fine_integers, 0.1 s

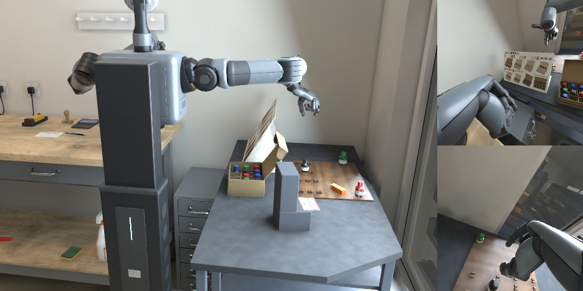R 465 -616 269, 11 -11 -99, -26 -96 8, 21, tips 17 21 123, 26 72 125, 6 44 75, -13 40 67. L 421 -18 395, -26 -19 -95, -78 62 9, 0, tips 24 -44 80, 23 -47 124, 6 -44 75, -13 -40 67. Base. Camera -1327 -502 723, 93 16 -33, 17 -99 0
46511,-61642,26934,30171,-3941,1932,2076,1682,2068,12338,2580,7208,12515,560,4379,7474,-1309,4015,6682,42126,-1775,39540,12449,-25275,762,0,2376,-4430,8031,2349,-4728,12377,560,-4371,7514,-1309,-4010,6695,0,0,0

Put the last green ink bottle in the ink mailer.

48564,-67500,23333,30054,-3302,3138,2062,1691,2075,12339,2605,7209,12514,560,4339,7425,-1313,4015,6692,41979,-1793,39595,12445,-25283,761,0,2338,-4413,8081,2338,-4761,12425,560,-4382,7538,-1305,-3997,6679,2,0,3
